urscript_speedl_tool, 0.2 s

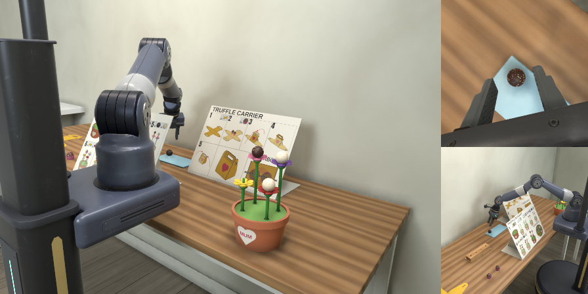R -226 375 1518, -11 92 37, 96 0 28, 46. Base. Camera 475, 1 27 96, 100 -2 0

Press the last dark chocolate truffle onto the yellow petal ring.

speedl(in_tool([-0.020, -0.002, 0.062, 0.02, 0.00, -0.03]), a=5)
rq_move(147)
set_base([0.000, 0.000, 0.00])
